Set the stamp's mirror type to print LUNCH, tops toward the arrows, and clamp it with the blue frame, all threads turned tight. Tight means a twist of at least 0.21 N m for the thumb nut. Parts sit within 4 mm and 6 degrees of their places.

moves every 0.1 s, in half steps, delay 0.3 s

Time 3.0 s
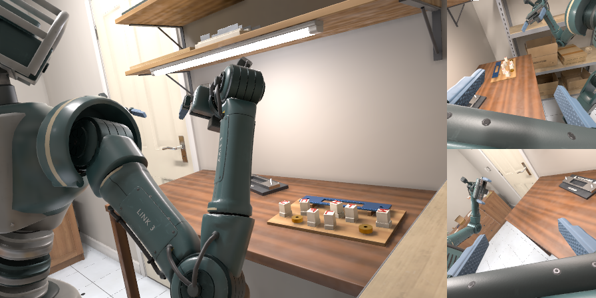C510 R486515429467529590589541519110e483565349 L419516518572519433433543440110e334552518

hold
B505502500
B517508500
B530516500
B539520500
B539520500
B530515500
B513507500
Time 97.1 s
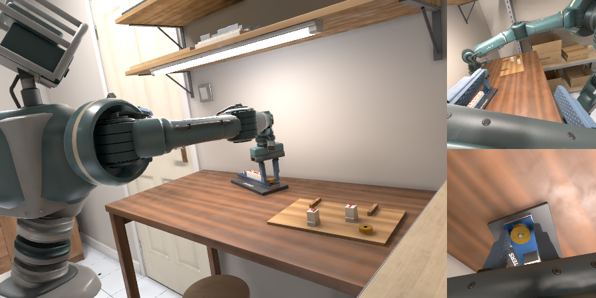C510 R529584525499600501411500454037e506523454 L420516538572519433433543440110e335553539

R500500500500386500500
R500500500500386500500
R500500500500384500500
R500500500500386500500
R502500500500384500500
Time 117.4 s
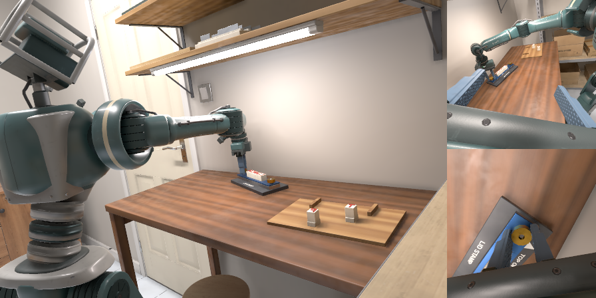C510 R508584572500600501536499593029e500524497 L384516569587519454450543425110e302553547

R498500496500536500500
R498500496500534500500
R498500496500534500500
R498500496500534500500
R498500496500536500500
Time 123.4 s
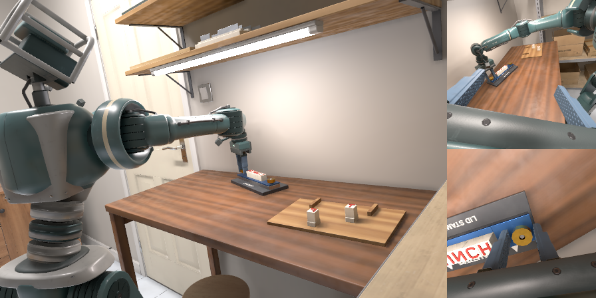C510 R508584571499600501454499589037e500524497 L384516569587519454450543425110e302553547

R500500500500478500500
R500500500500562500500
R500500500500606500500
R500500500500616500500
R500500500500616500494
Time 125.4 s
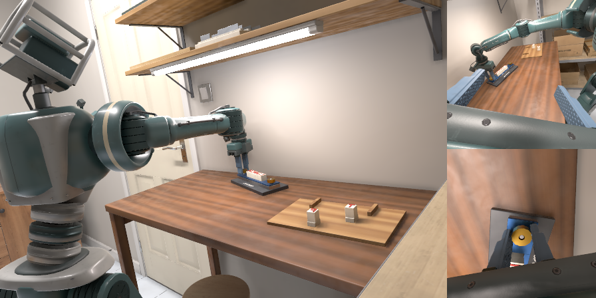C510 R508584572500600501573500568029e500523497 L384516569587519454450543425110e302553548

R500500494500550500508
R500500496500496500500
R500500500500468500500
R498500502500462500500
R498500500500460500500
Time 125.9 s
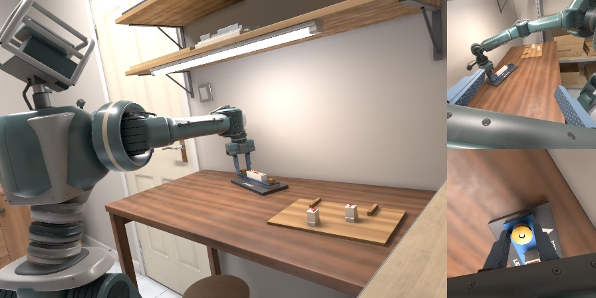C510 R508584571499600501594500534037e500524497 L384516569587519454450543425110e302553548

R500500500500456500500
R500500500500432500500
R500500500500404500500
R500500500498390500500
R500500500498392500500
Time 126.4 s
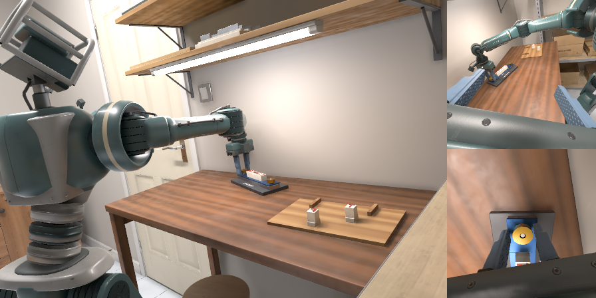C510 R508584571499600501571500571037e500524497 L384516569587519454450543425110e302553548

R500500500500416500500
R500500500500444500500
R500500500500458500500
R500500500500462500500
R500500500500462500500
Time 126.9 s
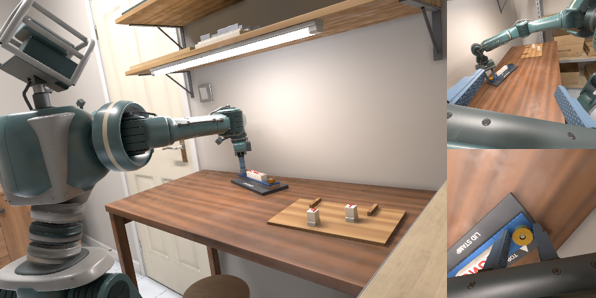C510 R508584571499600501497499600037e500524497 L384516569587519454450543425110e302553548

R500500500498458500500
R500500500498432500500
R500500500500404500500
R500500500500390500500
R500500500500394500500
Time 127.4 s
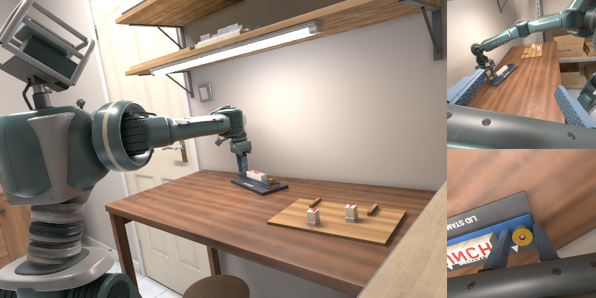C510 R508584571499600500462499593037e500524497 L384516569587519454450543425110e302553548

R500500500500432500500
R500500500500474500500
hold
hold
R500500500500542500488
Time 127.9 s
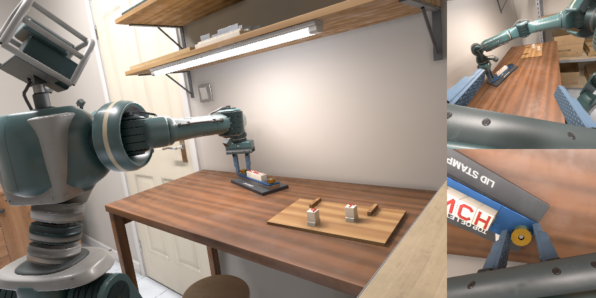C510 R508584571499600501408499538037e500524497 L384516569587519454450543425110e302553548

R500500500500580500500
R500500500500596500500
R500500500500598500500
R500500500500600500500
R500500500500596500497
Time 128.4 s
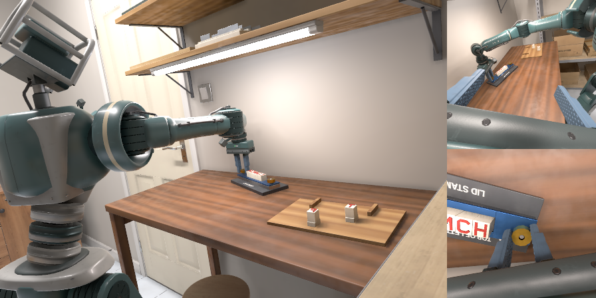C510 R508584571499600501434499575028e500524497 L384516569587519454450543425110e302553548

R502500498500572500500
R502500498500548500500
R502500498500534500500
R502500498500532500500
R502500498500534500500
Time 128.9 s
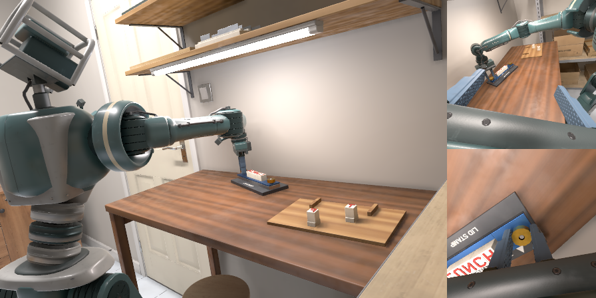C510 R508584572499600501499499600027e500525497 L384516569587519454450543425110e302553548

R502500498500534500500
R502500498500532500500
R502500496500532498500
R502500496500532498500
R500500496500532500500
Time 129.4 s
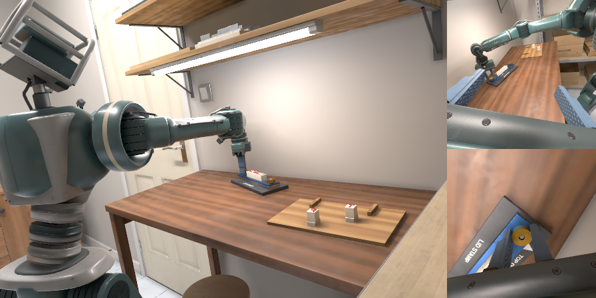C510 R508584572499600501529500596027e500525497 L384516569587519454450543425110e302553548

R500500496500532500500
R500500496500532500500
R500500496500534500500
R500500496500532500500
R500500496500532500500
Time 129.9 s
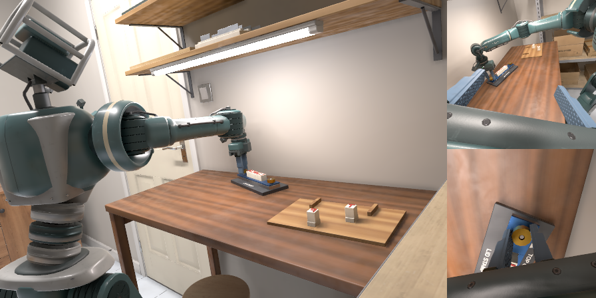C510 R508584572500600501556500583027e500525497 L384516569587519454450543425110e302553548

R500500496500532500500
R500500496500532500500
R500500494500532500500
R500500494500534500500
R500500494500532500500
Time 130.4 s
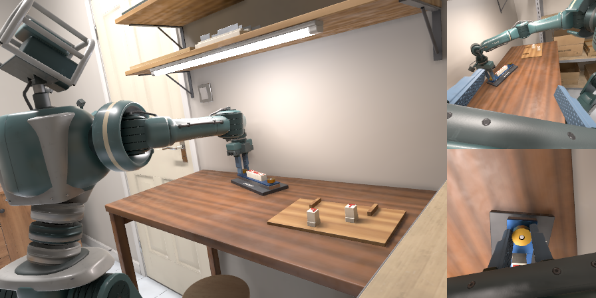C510 R508584572499600501578500563027e500525497 L384516569587519454450543425110e302553548

R500500494498532500500
R500500494498532500500
R500500494498532500500
R498500494500522500510
R498500494498472500500
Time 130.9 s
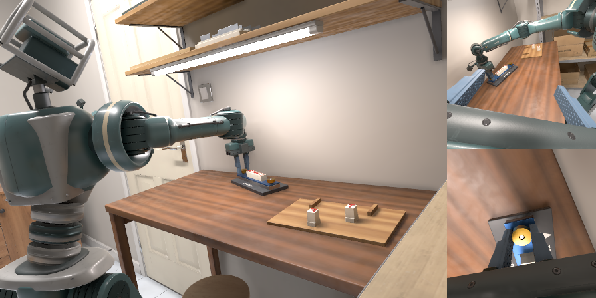C510 R508584572500600501593500537027e500525497 L384516569587519454450543425110e302553548

R498500494498418500500
R500500500498392500500
R500500502498388500500
R500500500500386500500
R500500500500386500500
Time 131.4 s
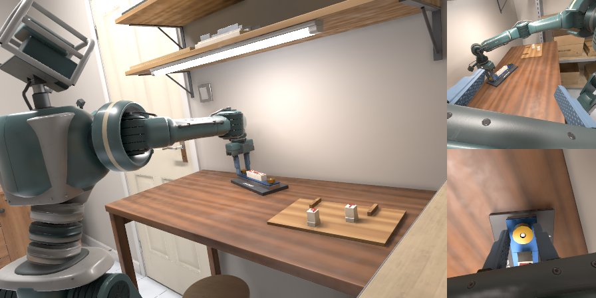C510 R508584571500600501579500562037e500525497 L384516569587519454450543425110e302553548

R500500500498386500500
R500500500498386500500
R500500500500386500500e502494500
R500500500500384500500
R500498500498384500500
